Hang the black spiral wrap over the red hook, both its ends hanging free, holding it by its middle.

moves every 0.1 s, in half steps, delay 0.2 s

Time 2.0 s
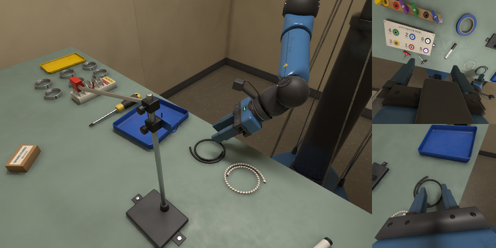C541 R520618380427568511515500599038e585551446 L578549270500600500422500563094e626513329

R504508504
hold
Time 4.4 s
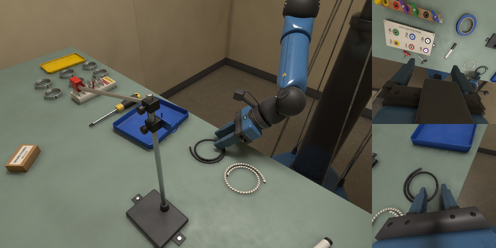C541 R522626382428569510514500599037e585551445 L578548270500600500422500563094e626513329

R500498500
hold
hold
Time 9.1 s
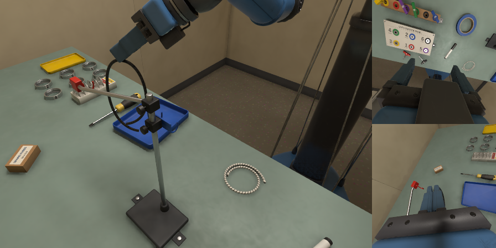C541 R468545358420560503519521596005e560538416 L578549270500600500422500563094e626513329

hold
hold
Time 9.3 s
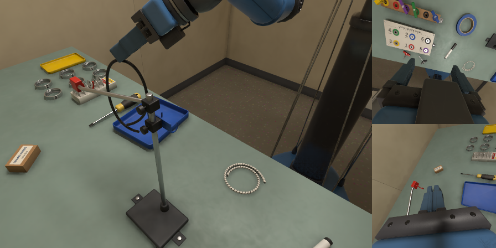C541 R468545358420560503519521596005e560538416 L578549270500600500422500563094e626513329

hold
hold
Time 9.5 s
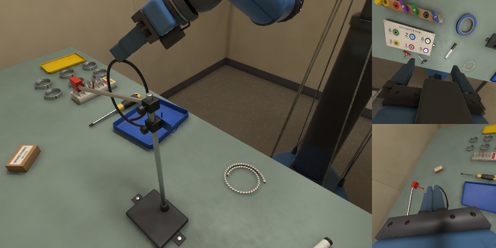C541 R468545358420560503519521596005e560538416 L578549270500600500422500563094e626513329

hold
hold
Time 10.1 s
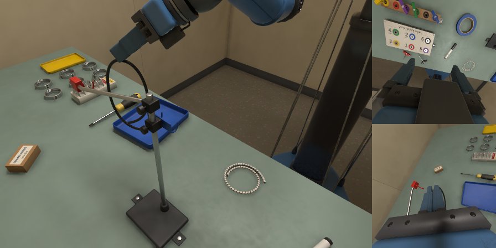C541 R468545358420560503519521596005e560538416 L578549270500600500422500563094e626513329

hold
hold
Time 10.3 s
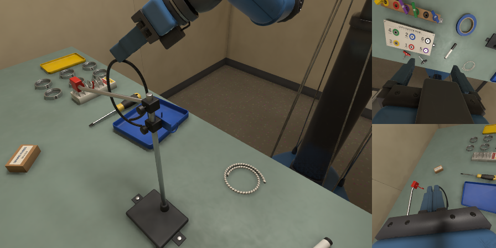C541 R468545358420560503519521596005e560538416 L578549270500600500422500563094e626513329

hold
hold
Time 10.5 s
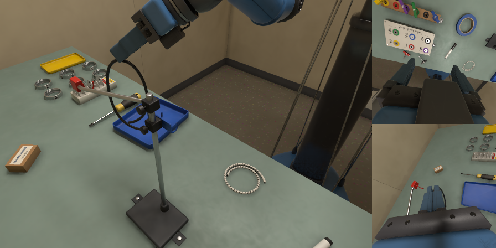C541 R468545358420560503519521596005e560538416 L578549270500600500422500563094e626513329

hold
hold
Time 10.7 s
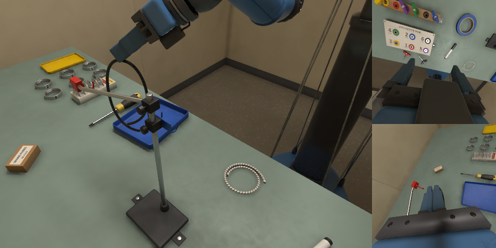C541 R468545358420560503519521596005e560538416 L578549270500600500422500563094e626513329

hold
hold
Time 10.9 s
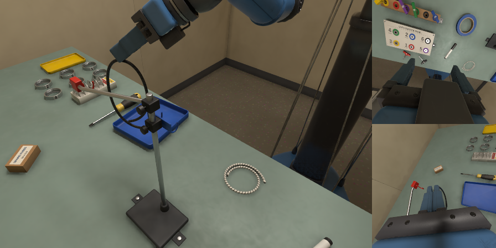C541 R468545358420560503519521596005e560538416 L578549270500600500422500563094e626513329

hold
hold
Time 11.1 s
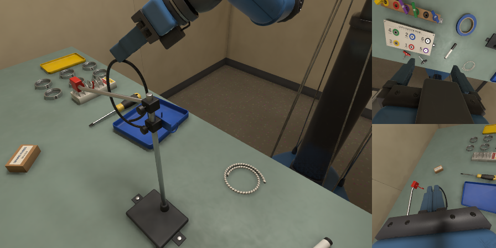C541 R468545358420560503519521596005e560538416 L578549270500600500422500563094e626513329

hold
hold
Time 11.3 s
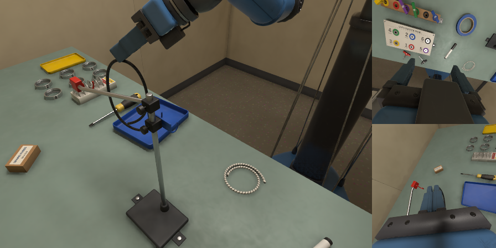C541 R468545358420560503519521596005e560538416 L578549270500600500422500563094e626513329

hold
hold
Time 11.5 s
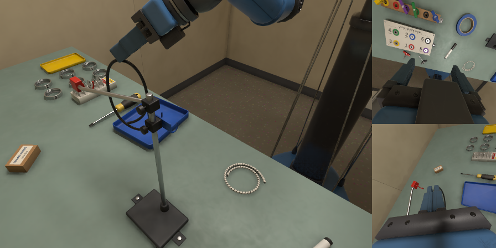C541 R468545358420560503519521596005e560538416 L578549270500600500422500563094e626513329

R488500487499502497500
R475500474499502493500
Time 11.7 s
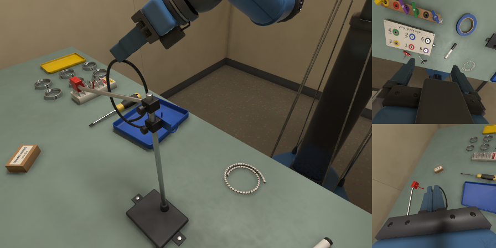C541 R468545358420560503519521596005e560538416 L578549270500600500422500563094e626513329

R467500463499502493500
R463502459499504493500
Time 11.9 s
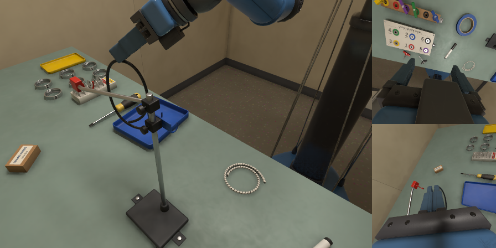C541 R466545356421561503520521596005e557535413 L578548270500600500422500563094e626513329

R465504462
R473504469498500499500
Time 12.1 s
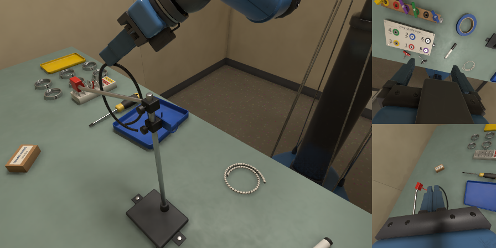C541 R463546351423563504522520595005e553530409 L578549270500600500422500563094e626513329

R488512483
R501518494
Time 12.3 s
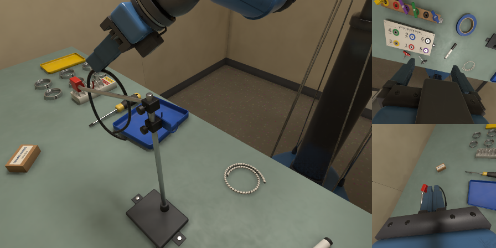C541 R459546347424564505523520595005e550527406 L577549270500600500422500563094e626513329

R507520499
R506518501
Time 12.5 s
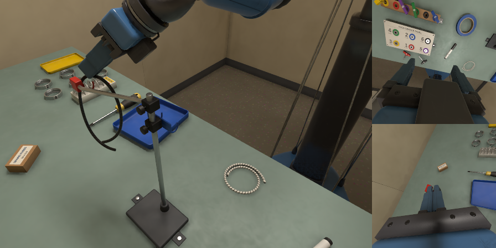C541 R458548346424564504523521595005e550527405 L577549270500600500422500563094e626513329

R503510499
hold
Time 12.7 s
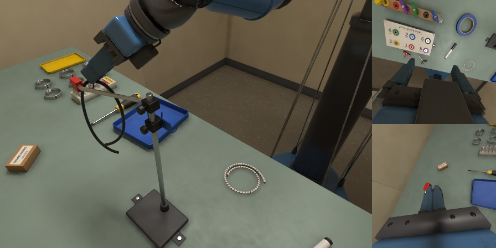C541 R458550346423564504523521595005e551527406 L578549270500600500422500563094e626513329

R500500500
hold
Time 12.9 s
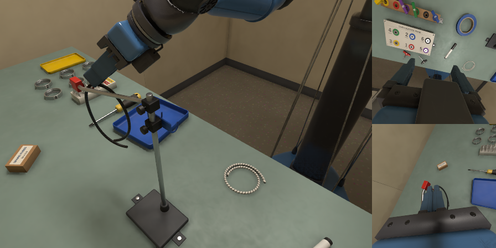C541 R459551346423564504522521595005e551527406 L578549270500600500422500563094e626513329

hold
hold
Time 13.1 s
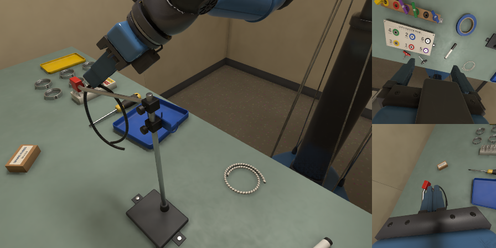C541 R458551345423564504522521595005e551528406 L577549270500600500422500563094e626513329

R501498503
hold
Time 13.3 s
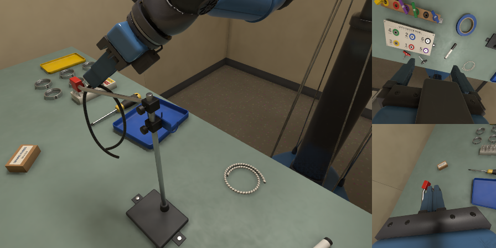C541 R458551345423564504522521595005e551528406 L577549270500600500422500563094e626513329

R502498501
hold
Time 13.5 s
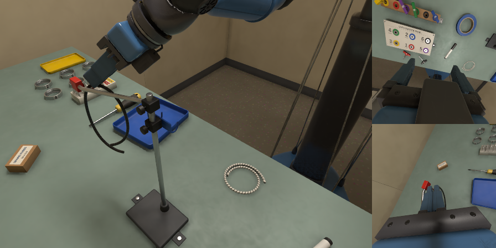C541 R459551346423564504522521595005e551528406 L578549270500600500422500563094e626513329

hold
hold
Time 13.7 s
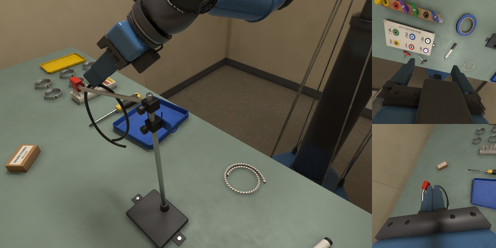C541 R459551346423564504523521595005e551528406 L578549270500600500422500563094e626513329

hold
hold
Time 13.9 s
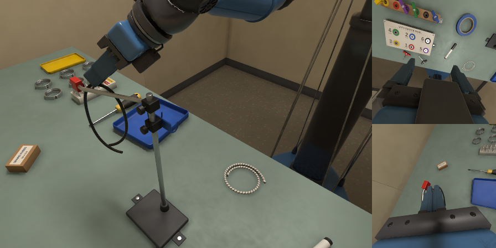C541 R459551346423564504522521595005e551528406 L577549270500600500422500563094e626513329

hold
hold
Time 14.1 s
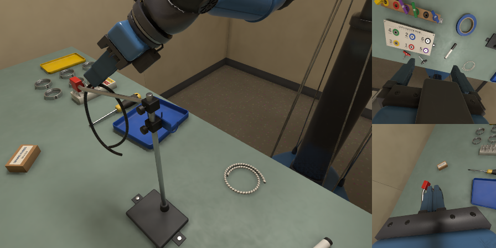C541 R459551346423564504522521595005e551528406 L578549270500600500422500563094e626513329

hold
R500500500500500500510
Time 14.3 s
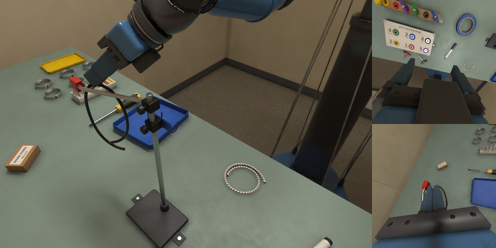C541 R459551346423564504522521595005e551528406 L578549270500600500422500563094e626513329

R500498500500500500508
hold
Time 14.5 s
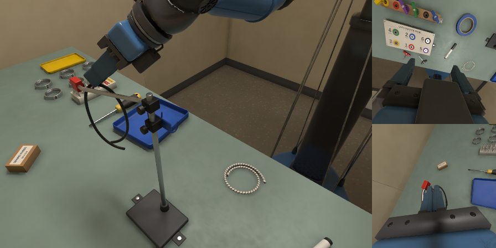C541 R459551346423564504522521595005e551528406 L578549270500600500422500563094e626513329

hold
hold
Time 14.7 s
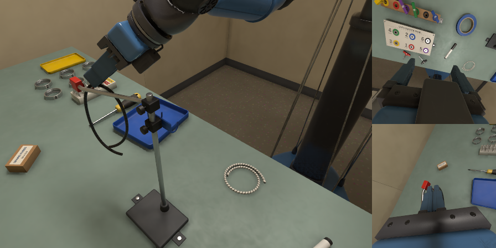C541 R459551346423564504523521595005e551528406 L578549270500600500422500563094e626513329

hold
R501500503500500500504
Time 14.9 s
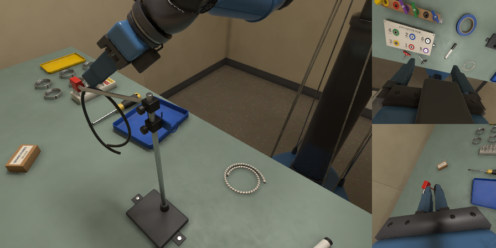C541 R459551346423564504523521595013e551528406 L578549270500600500422500563094e626513329

R509492509
R521484517500500500518
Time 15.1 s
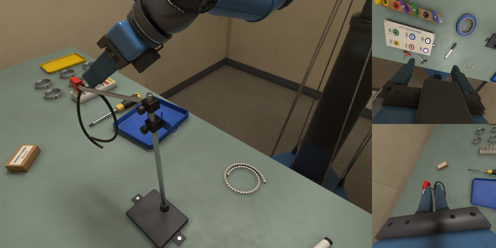C541 R459551346423564504523521595013e551528406 L578549270500600500422500563094e626513329

R537482530
R548482542500500500515
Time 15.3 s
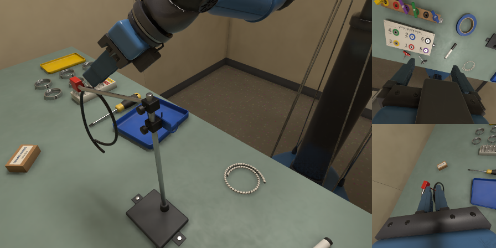C541 R460550347423564504522521595023e552529407 L577549270500600500422500563094e626513329

R554486549501500503500
R551490550501498503506
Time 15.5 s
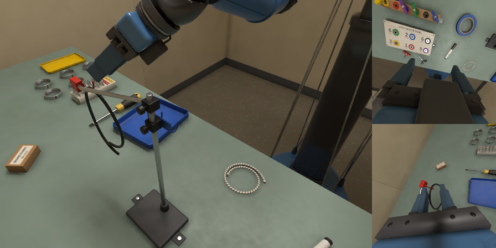C541 R464548351423564504522521595037e556534411 L577549270500600500422500563094e626513329

R538494539
R526496524
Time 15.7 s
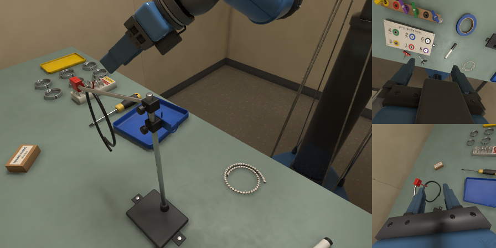C541 R470546356423563503521521595050e560538416 L578549270500600500422500563094e626513329

R512500511
hold
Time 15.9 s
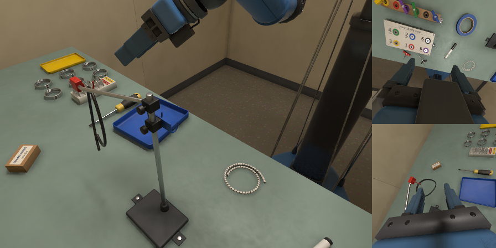C541 R474546359423563503521521596050e562539418 L578548270500600500422500563094e626513329

hold
hold
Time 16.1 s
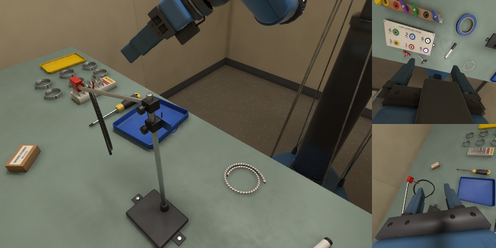C541 R475546361423563503521521596050e563540419 L578548270500600500422500563094e626513329

hold
R501498503
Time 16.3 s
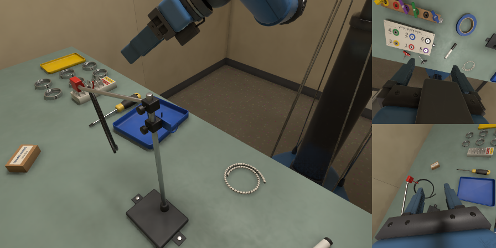C541 R475546361423563503521521596050e563540419 L577549270500600500422500563094e626513329

hold
hold
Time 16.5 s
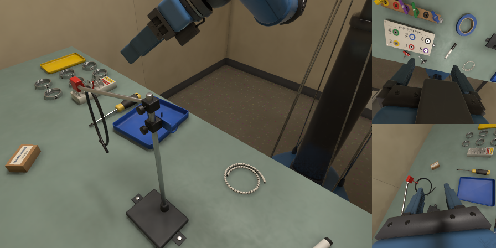C541 R475546361423563503521521596050e563540419 L577549270500600500422500563094e626513329

hold
hold
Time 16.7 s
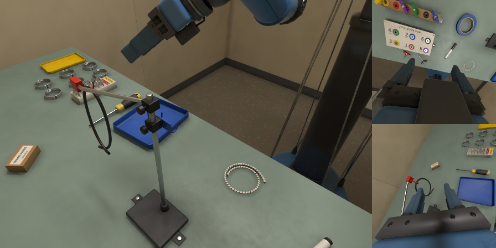C541 R475546361423563503521521596050e563540419 L578549270500600500422500563094e626513329

hold
hold
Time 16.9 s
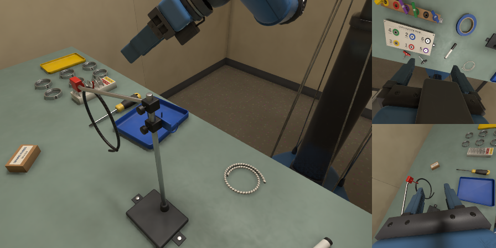C541 R475546361423563503521521596050e563540419 L578549270500600500422500563094e626513329

hold
hold
